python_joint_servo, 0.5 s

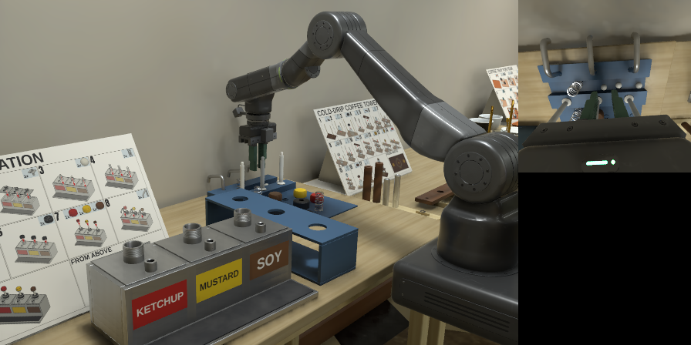R joints 5 66 41 0 73 -6, 756 -124 82, 0 0 -100, 2 -100 0, 25. Torso joints 438. Base. Camera -300 997 503, 66 -70 -28, -73 -69 1
arm.servo_j([0.085, 1.148, 0.721, 0.003, 1.271, -0.107])
arm.gripper.move(0.025)
torso.move(0.438)
base.move(0.000, 0.000, 0.000)

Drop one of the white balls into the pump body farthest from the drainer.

arm.servo_j([0.082, 1.151, 0.729, 0.002, 1.258, -0.104])
